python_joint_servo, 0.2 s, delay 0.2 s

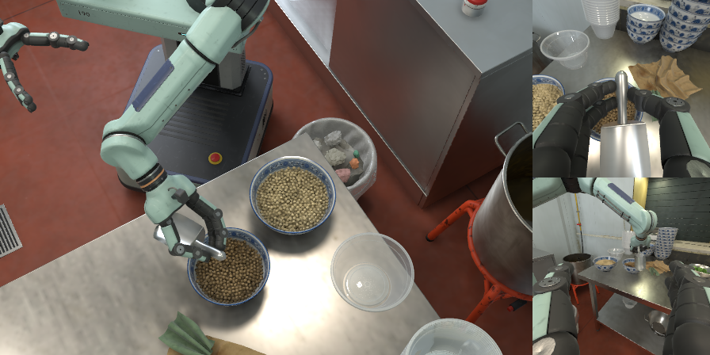R joints 22 27 2 134 58 80 -97, 491 -87 294, 31 95 -7, 95 -31 -3, 152, tips 0 -92 177, 15 90 178, -15 90 178. L joints 6 52 21 85 110 -91 64, 768 352 198, 36 69 -63, 91 -40 10, 13, tips 0 20 176, 15 -16 178, -15 -15 178. Torso joints 534. Camera 1273 612 1547, -45 -12 -88, -26 97 0
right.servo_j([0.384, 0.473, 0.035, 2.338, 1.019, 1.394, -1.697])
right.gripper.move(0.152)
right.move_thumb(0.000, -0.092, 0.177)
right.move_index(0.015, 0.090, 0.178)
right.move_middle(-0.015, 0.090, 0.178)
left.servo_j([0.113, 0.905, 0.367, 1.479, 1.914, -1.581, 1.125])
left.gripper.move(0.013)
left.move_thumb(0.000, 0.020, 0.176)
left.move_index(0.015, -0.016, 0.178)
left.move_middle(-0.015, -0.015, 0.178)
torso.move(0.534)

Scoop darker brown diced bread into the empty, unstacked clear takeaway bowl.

right.servo_j([0.383, 0.474, 0.035, 2.338, 1.020, 1.393, -1.697])
left.servo_j([0.065, 0.930, 0.209, 1.401, 1.921, -1.754, 1.276])
left.gripper.move(0.000)
left.move_thumb(0.000, -0.004, 0.165)
left.move_index(0.015, 0.004, 0.170)
left.move_middle(-0.015, 0.004, 0.170)
